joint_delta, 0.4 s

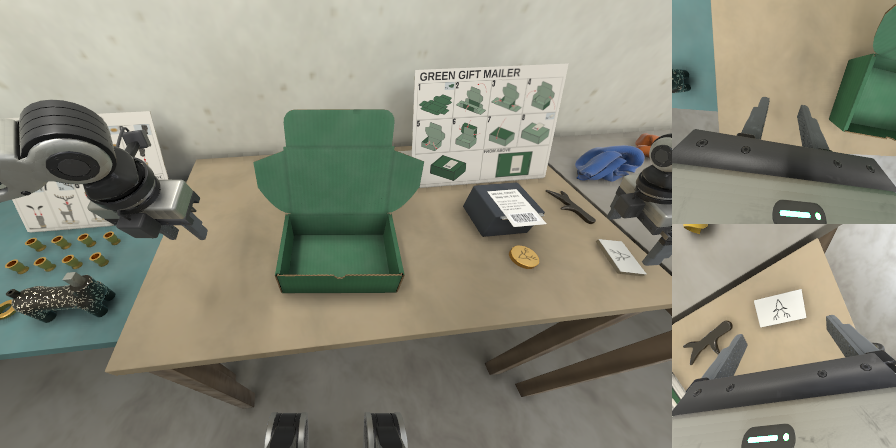R joints 74 69 -85 65 67 -81 98, 441 -607 84, -5 -37 -93, -99 14 0, 110. L joints 86 70 -89 128 74 -81 60, 393 257 153, 26 0 -97, -1 -100 0, 40. Torso joints 397. Base. Head 0 49. Camera 118 0 487, 66 0 -75, 0 -100 0

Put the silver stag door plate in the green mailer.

R491480504435505521465500 L500500500500500500500500 B500500500
